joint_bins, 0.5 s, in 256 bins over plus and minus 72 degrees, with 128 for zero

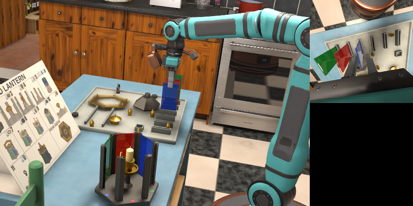R joints 52 -7 113 0 75 -31, 375 -402 150, 0 0 -100, 36 93 0, 27. Camera 789 1118 731, -21 -89 -39, -98 19 8

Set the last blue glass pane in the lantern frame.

128 129 131 128 124 128 61
